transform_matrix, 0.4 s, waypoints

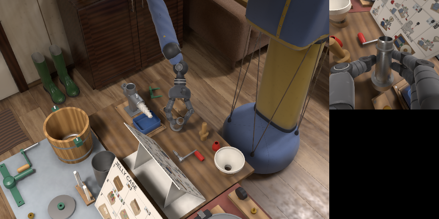R 771 -35 126, 53 53 -66, 79 -59 17, 31, tips 0 -27 176, 15 24 178, -15 27 178. Base. Camera 1585 859 1621, -41 -51 -76, -75 66 -3
matrix: 0.296 0.793 0.533 0.771 0.614 -0.585 0.530 -0.035 0.732 0.171 -0.660 0.126; gripper: 0.031; thumb: 0.000 -0.027 0.176; index: 0.015 0.024 0.178; middle: -0.015 0.027 0.178
base: 0.000 0.000 0.000

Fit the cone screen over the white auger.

matrix: 0.311 0.905 0.290 0.809 0.874 -0.392 0.287 -0.032 0.373 0.164 -0.913 0.134; gripper: 0.016; thumb: 0.000 0.002 0.163; index: 0.015 0.000 0.169; middle: -0.015 0.004 0.170
